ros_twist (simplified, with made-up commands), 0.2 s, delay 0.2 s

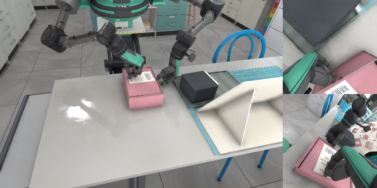R 482 -1 830, 0 -3 -100, 5 100 -3, 0, tips 13 25 126, 19 34 117, 5 33 115, -10 43 56, -22 42 51. L 482 111 784, 0 -84 -54, 2 -54 84, 0, tips 18 -40 122, 15 -65 126, 7 -43 74, -10 -40 66, -21 -39 59. Base. Camera 1125 -108 1284, -74 16 -65, 20 98 2

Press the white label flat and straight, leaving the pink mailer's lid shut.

right_twist: {linear: {x: 0.002, y: 0.026, z: 0.039}, angular: {x: 0.00, y: -0.03, z: -0.02}}
right_gripper: {position: 0.000}
right_thumb: {thumb_x: -0.031, thumb_y: -0.122, thumb_z: 0.105}
right_index: {index_x: 0.018, index_y: 0.063, index_z: 0.034}
right_middle: {middle_x: 0.007, middle_y: 0.059, middle_z: 0.036}
right_ring: {ring_x: 0.000, ring_y: 0.000, ring_z: 0.000}
right_little: {little_x: 0.000, little_y: 0.000, little_z: 0.000}
left_twist: {linear: {x: -0.013, y: 0.036, z: 0.116}, angular: {x: 0.00, y: 0.00, z: 0.00}}
left_gripper: {position: 0.041}
left_thumb: {thumb_x: 0.000, thumb_y: -0.018, thumb_z: 0.006}
left_index: {index_x: 0.000, index_y: 0.000, index_z: 0.000}
left_middle: {middle_x: 0.000, middle_y: 0.000, middle_z: 0.000}
left_ring: {ring_x: 0.000, ring_y: 0.000, ring_z: 0.000}
left_little: {little_x: 0.000, little_y: 0.000, little_z: 0.000}
cmd_vel: {linear: {x: 0.000, y: 0.000}, angular: {z: 0.00}}
